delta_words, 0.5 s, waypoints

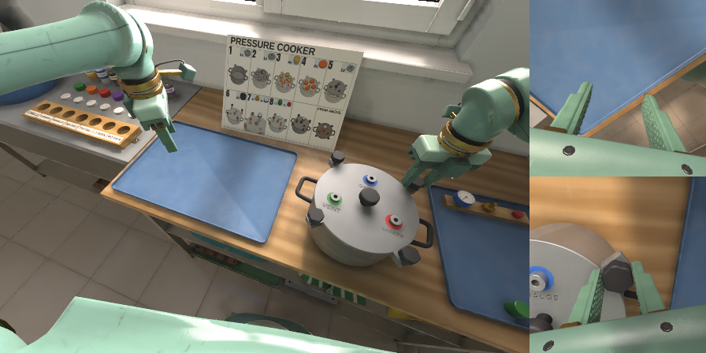R 349 394 271, -1 100 1, 100 1 -9, 32. L -222 342 362, 1 100 1, 31 1 -95, 56. Base. Head 8 54. Camera 1316, 0 81 59, 100 0 0

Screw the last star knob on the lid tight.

R down 1 tipnear 1 cw 67 tipleft 1 close 32 L right 0 B500500500
